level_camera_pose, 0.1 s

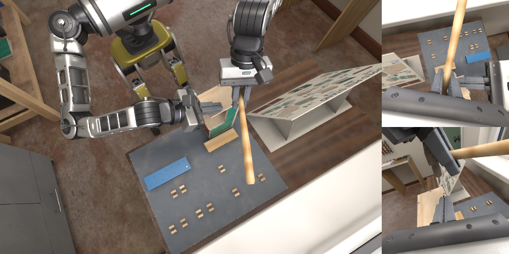R 47 529 255, 86 42 27, 30 0 -95, 1. L 101 476 239, 1 92 -40, -100 0 -2, 12. Base. Camera 806, -6 94 34, 100 6 0
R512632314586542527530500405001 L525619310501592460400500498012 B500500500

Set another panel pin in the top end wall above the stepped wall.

R513632315586542528531500405000 L525619310501592460400500498000
